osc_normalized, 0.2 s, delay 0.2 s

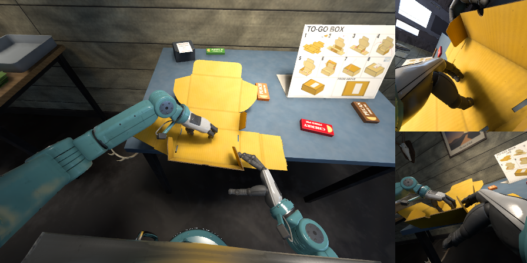R 345 -107 843, 34 88 -32, 92 -25 29, 96, tips 16 -12 123, 22 108 123, 4 107 125. L 506 16 818, 28 -6 -96, 8 100 -4, 57, tips 14 -9 124, 21 -81 125, 4 -82 125. Base. Head 4 54. Camera 149 5 1325, 59 4 -81, 7 -100 0

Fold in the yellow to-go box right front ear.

[-0.030, 0.026, -0.042, -0.003, 0.019, 0.107, -1.00, 0.000, 0.000, 0.000, -0.007, -0.008, -0.001, 0.000, 0.000, 0.000, 0.000, 0.000, 0.000, 0.000, 0.000, 0.000, -0.13, 0.000, 0.006, 0.003, 0.000, 0.000, 0.000, 0.000, 0.000, 0.000, 0.000, 0.000, 0.000, 0.000, 0.000]
